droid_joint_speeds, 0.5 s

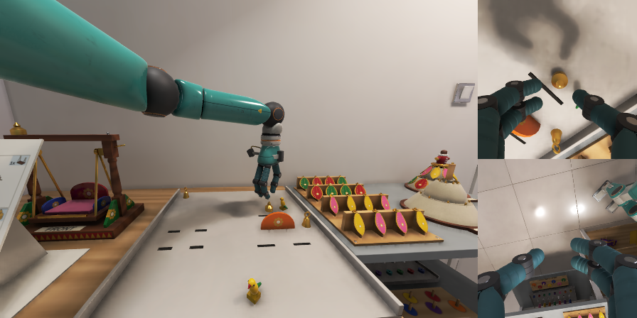R joints 4 146 -3 104 -35 70 56, 363 -407 328, 1 1 -100, -65 76 0, 29, tips 0 -24 145, 12 23 146, -12 23 147. L joints 77 57 -67 64 -93 84 26, 574 342 86, 0 0 -100, 100 6 0, 33, tips 0 26 146, 12 -25 146, -12 -24 146. Torso joints 478. Base. Head 46 11. Camera 173 67 287, 68 70 -20, 72 -70 0

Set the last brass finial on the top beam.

[-0.01, 0.00, 0.00, 0.00, 0.00, 0.00, 0.00, 0.76, 0.000, 0.000, 0.000, 0.000, 0.000, 0.000, 0.000, 0.000, 0.000, -0.01, -0.05, 0.00, -0.08, 0.00, -0.03, -0.01, 0.73, 0.000, 0.000, 0.000, 0.000, 0.000, 0.000, 0.000, 0.000, 0.000, 0.000, 0.000, 0.000, 0.000, 0.00, 0.00]
